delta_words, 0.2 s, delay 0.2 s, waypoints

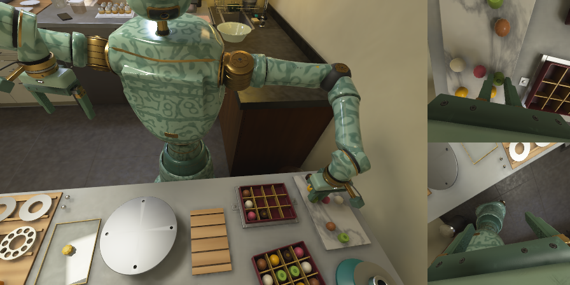R -381 375 429, 1 100 0, -99 1 15, 110. L 377 622 311, 0 100 0, -99 0 -11, 24. Base. Camera 659, 3 75 66, 100 -4 0

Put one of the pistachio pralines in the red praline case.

R right 0 tipaway 0 L left 5 up 15 near 1 cw 1 close 3 B500500500
